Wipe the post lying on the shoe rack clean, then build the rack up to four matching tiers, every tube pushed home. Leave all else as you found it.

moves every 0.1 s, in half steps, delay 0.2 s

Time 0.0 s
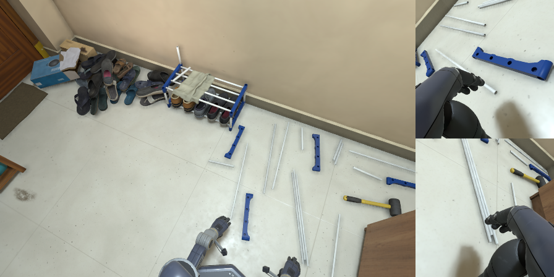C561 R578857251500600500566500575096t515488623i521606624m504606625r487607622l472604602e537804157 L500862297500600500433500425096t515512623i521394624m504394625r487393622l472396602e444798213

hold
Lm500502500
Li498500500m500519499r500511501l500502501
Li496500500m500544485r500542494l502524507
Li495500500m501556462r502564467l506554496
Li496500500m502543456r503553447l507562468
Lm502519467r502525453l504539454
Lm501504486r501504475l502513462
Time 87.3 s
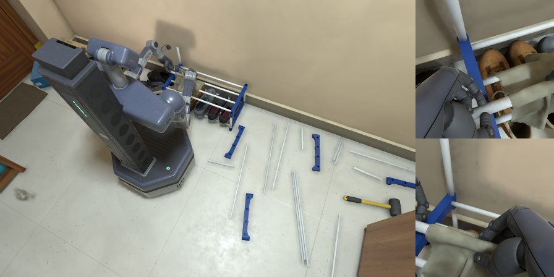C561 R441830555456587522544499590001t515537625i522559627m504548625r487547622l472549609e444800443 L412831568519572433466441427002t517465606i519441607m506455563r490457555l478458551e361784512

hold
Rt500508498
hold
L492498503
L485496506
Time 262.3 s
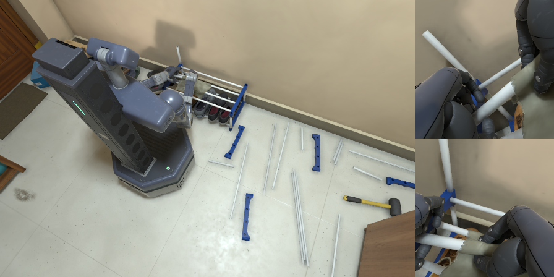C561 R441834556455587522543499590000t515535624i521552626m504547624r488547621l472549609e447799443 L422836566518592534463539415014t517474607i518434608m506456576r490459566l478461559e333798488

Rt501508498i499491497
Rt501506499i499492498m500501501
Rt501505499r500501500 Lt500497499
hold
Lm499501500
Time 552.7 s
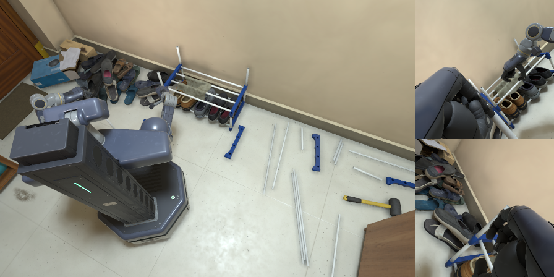C561 R407803489484594530456466583018t517523607i517570608m506543574r490541566l479539560e414803390 L330751444541589520430545444000t521457581i518456623m506456575r490460567l478462560e282784385

L502524499i499499500
L502528499i499498500
L502528499i499499500
L502530499
L503532498
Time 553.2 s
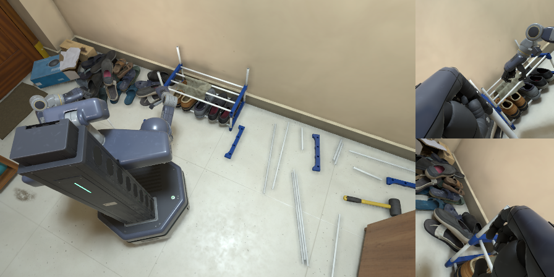C561 R407803489484594530456466583018t517523607i517570608m506543574r490541566l479539560e414803390 L330752444542588521431546444000t521456580i517448626m506456575r490460567l478462560e283785383

L503532498i500504499
Li501508498
L503530500i501510497
Li502513496
Li502514496
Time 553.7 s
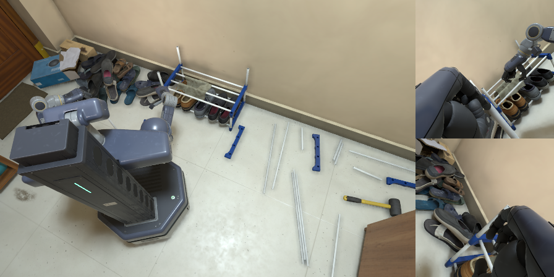C561 R407803489484594530456466583018t517523607i517570608m506543574r490541566l479539560e414803390 L330753444542588522431547445000t521456580i515441627m506456575r490460567l478462560e284786382

L504524499i502514496
L504512502i502514496
L505504504i502511496
L505504504i501509497
L504504502
Li501505498
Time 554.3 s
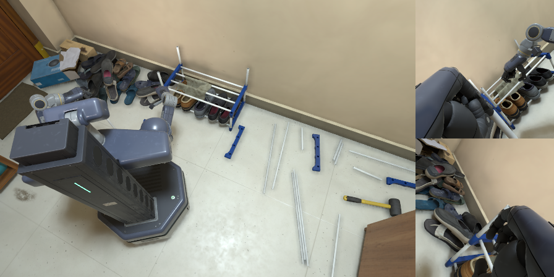C561 R407803489484594530456466583018t517523607i517570608m506543574r490541566l479539560e414803390 L330751445541589520430545444000t521456580i517454624m506456575r490460567l478462560e283784384

hold
L502512496
L501514494e502506486
L499518496i500502499
L500520497i500501499
